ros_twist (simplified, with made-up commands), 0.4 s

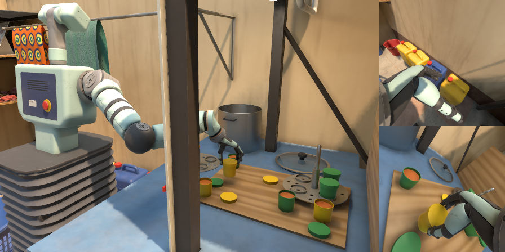R 285 -636 859, 0 0 -100, 67 -74 0, 52, tips 12 8 105, 19 72 105, 3 73 105. L 435 80 929, 44 -57 -70, -47 -81 36, 81, tips 13 10 103, 18 -89 104, 3 -90 105. Base. Camera -625 -1011 1298, 82 50 -29, 52 -86 -2

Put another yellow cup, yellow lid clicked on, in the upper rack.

right_twist: {linear: {x: 0.121, y: 0.191, z: 0.008}, angular: {x: 0.00, y: -0.01, z: -0.07}}
right_gripper: {position: 0.037}
right_thumb: {thumb_x: 0.000, thumb_y: 0.000, thumb_z: 0.000}
right_index: {index_x: 0.000, index_y: 0.000, index_z: 0.000}
right_middle: {middle_x: 0.000, middle_y: 0.000, middle_z: 0.000}
left_twist: {linear: {x: 0.000, y: 0.000, z: 0.000}, angular: {x: 0.00, y: 0.00, z: 0.00}}
left_gripper: {position: 0.081}
left_thumb: {thumb_x: 0.000, thumb_y: 0.000, thumb_z: 0.000}
left_index: {index_x: 0.000, index_y: 0.000, index_z: 0.000}
left_middle: {middle_x: 0.000, middle_y: 0.000, middle_z: 0.000}
cmd_vel: {linear: {x: 0.000, y: 0.000}, angular: {z: 0.000}}
